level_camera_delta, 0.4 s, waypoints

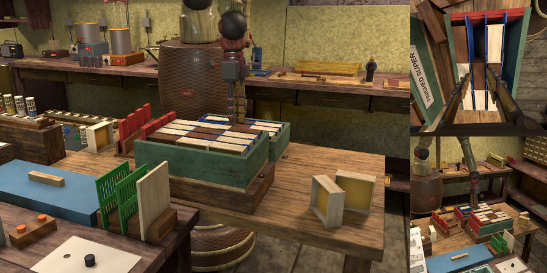R 89 353 1123, 3 100 -9, 42 7 91, 43. Base. Camera 1211, -1 35 94, 100 2 0

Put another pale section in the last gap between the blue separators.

R460455504501517498503
